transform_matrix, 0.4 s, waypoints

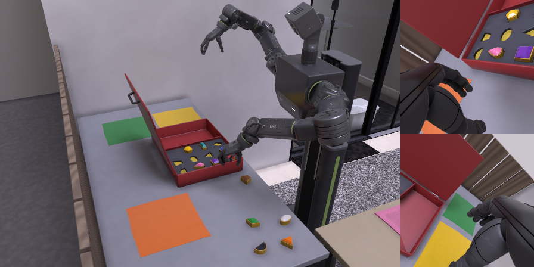R 353 -380 438, 0 0 -100, 100 0 0, 81, tips 13 -10 103, 18 89 104, 3 89 105, -11 90 102, -24 88 86. L 452 170 153, 0 0 -100, -90 43 0, 44, tips 12 -11 105, 20 -68 105, 6 -68 105, -8 -34 55, -18 -33 50. Base. Camera 861 1223 951, -22 -83 -51, -96 27 -2
right matrix: -0.001 1.000 -0.002 0.353 1.000 0.001 0.002 -0.380 0.002 -0.002 -1.000 0.438; gripper: 0.081; thumb: 0.013 -0.010 0.103; index: 0.018 0.089 0.104; middle: 0.003 0.089 0.105; ring: -0.011 0.090 0.102; little: -0.024 0.088 0.086
left matrix: -0.434 -0.901 -0.001 0.452 -0.901 0.434 0.003 0.170 -0.002 0.003 -1.000 0.153; gripper: 0.044; thumb: 0.012 -0.011 0.105; index: 0.020 -0.068 0.105; middle: 0.006 -0.068 0.105; ring: -0.008 -0.034 0.055; little: -0.018 -0.033 0.050
base: 0.000 0.000 0.000

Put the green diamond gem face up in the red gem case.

right matrix: 0.000 1.000 -0.001 0.353 1.000 0.000 0.000 -0.380 0.000 -0.001 -1.000 0.438
left matrix: -0.843 -0.538 -0.005 0.445 -0.538 0.843 0.005 0.250 0.002 0.007 -1.000 0.141; thumb: 0.012 -0.012 0.105; index: 0.020 -0.067 0.105; ring: -0.008 -0.034 0.054
